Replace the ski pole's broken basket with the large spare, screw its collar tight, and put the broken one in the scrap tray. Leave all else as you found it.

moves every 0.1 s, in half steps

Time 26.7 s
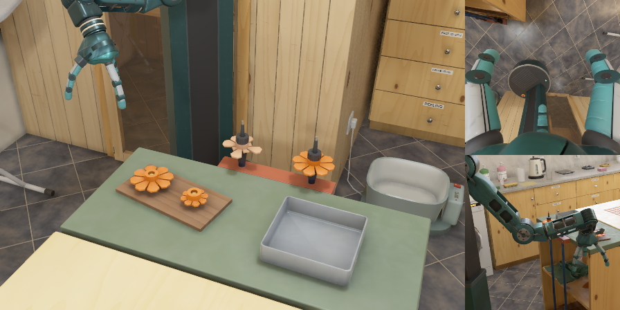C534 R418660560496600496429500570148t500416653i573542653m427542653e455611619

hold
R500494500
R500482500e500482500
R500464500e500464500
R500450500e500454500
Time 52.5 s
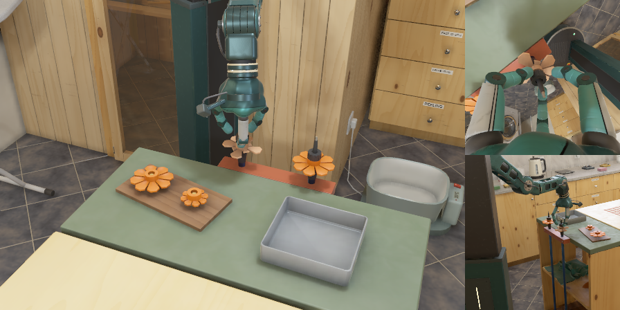C534 R506650496498596529493471595037t500473652i523513653m477514652e511581561

hold
Rt500499500i495497500m504498500
Ri495497500m504498501
Ri495497500
Ri495497500m505497500
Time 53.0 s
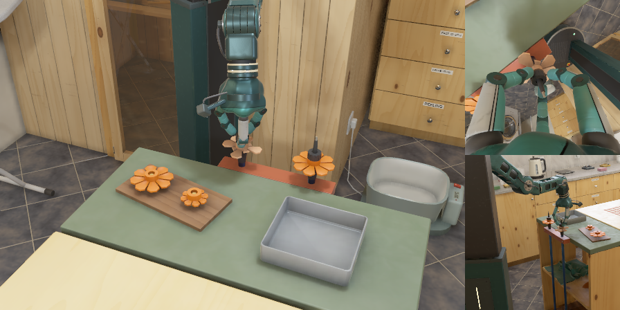C534 R506650496498596529493471595028t500474653i516509653m481511653e511581561

Ri495497500m500500499
Ri495497500
Rt500502500i498499499m504498499
Rt500510497i488493493m514492494
Rt500514494i483490488m520488490
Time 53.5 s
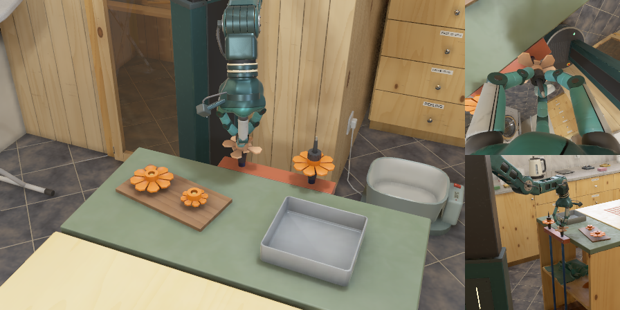C534 R506650496498596529493471595022t500475652i511506653m483510653e511581561

R500500500500492500500t500512495i485491490m517490491
R502500501500456500500t500513494i483490489m520489489
R504500501500416500500t500516493i481489487m522487487
R505500503500394500500
R506500505500388500500t500517492i480488486m523487486
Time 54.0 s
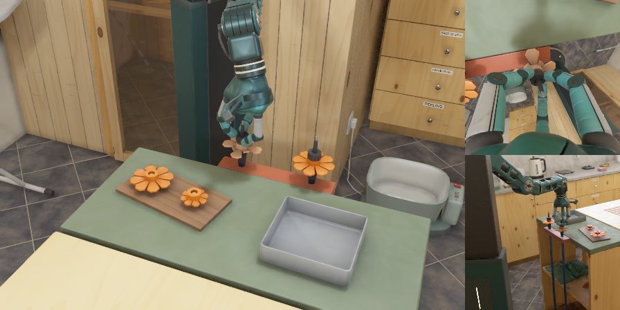C534 R505650496482596523441471576020t500475652i510506652m484509652e511581561

R507500508500388500500t500520491i477487484m525486484
R505500511502388499500t500522489i475485481m527484481
R506500513502388499500t500524488i474485479m528484480
R505500515504388501500i474484480
R501502518504388501500t500523489
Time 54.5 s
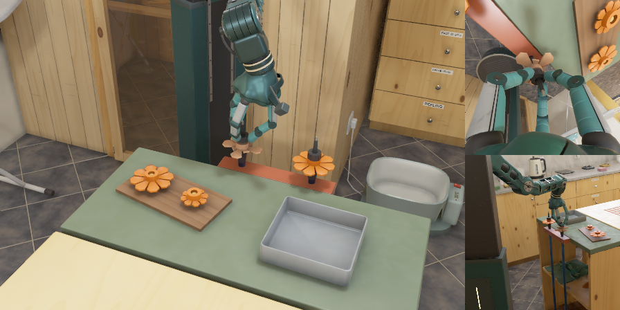C534 R506650495471596496405470492019t500475652i510506652m486508652e511581562

R500502519504388501500
R498502521504388501500
R496502522505388503500
R494504521505388503500t500524488i477485482m521487485
R491508519507388502500t500523488i477487481m524486482
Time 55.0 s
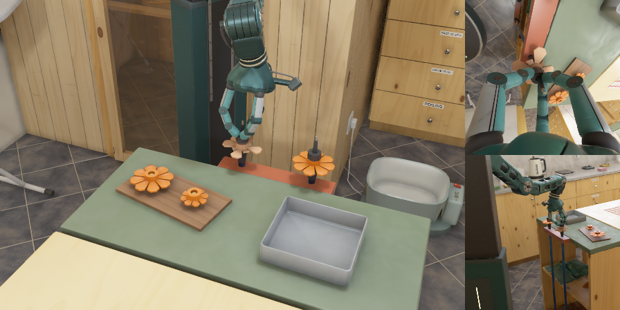C534 R507649494488595471456469416014t500475652i507504650m489506650e512582562

R487508521507390504500
R485506519506390505500
R484506517506390505500
R482506516506390505500
R481506514504390505500
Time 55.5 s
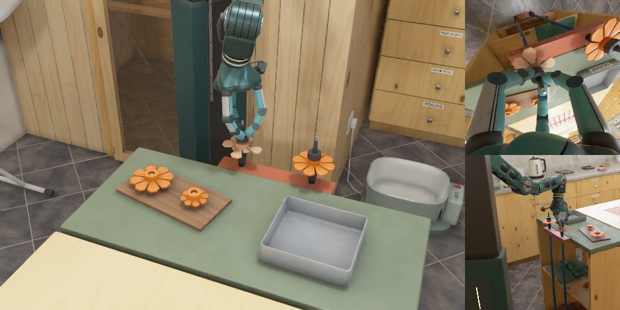C534 R508649495517595473546468417014t500475652i507504650m489506651e511581562

R479506513504390507500
R478506509502390508500
R477506507502390508500
R478506505502390506500
R480506502500390506500
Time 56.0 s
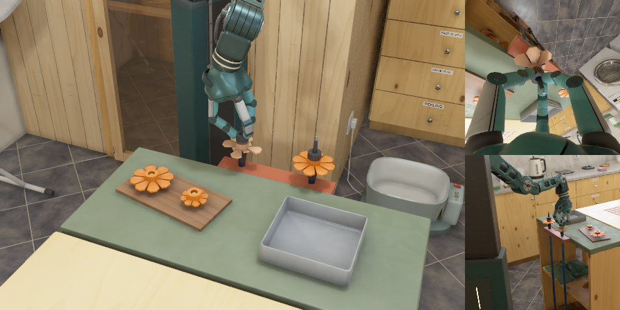C534 R508649496532595498595468494014t500476652i507504650m489507651e511581561

R481506500499390504500
R483506499497388505500
R484506496497388505500
R488506495497388505500
R490506495497390505500
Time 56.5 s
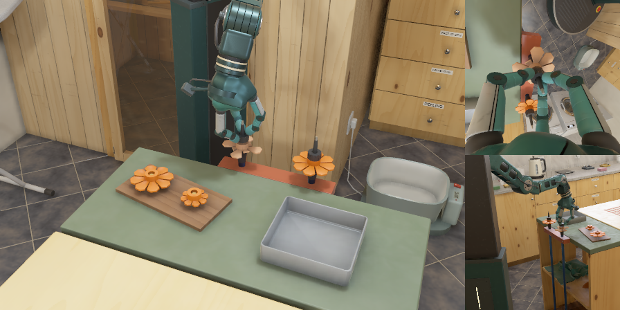C534 R507649497519595525556469576014t500476651i507504650m488507651e511580561

R493506496497396503500
R493506496497432503500
hold
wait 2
Rt500520491i480489485m522488485
Rt500511495i494496494m509495493
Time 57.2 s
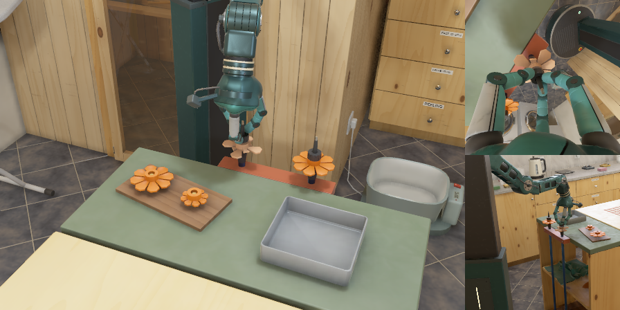C534 R506649497507595529522470593014t500476652i507504650m488507651e511580561

R493508498498506501500t500501500i510506501m494504500
R493508498496510501500t500497501i517510503m488507502
R495506497495520504500i519511504m487508503
R498504501493536504500i512507503m488507503
R499502504490564507500i504502500m492505501
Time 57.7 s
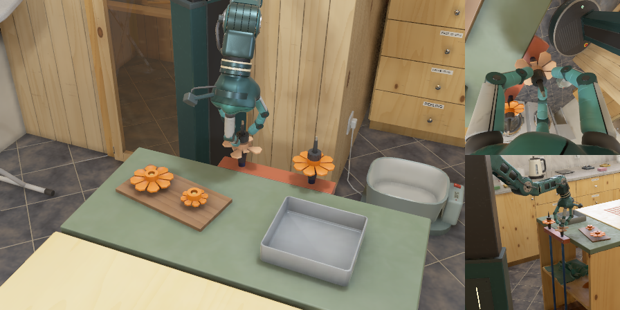C534 R505650496510596525536473589039t500473652i524514653m476514653e512582563

R499500504486590508500m499500500
R499500504487602512500i499499500m502499500
R501500504488604516500m503498500
R502500501491604517500
R502500499495600518500
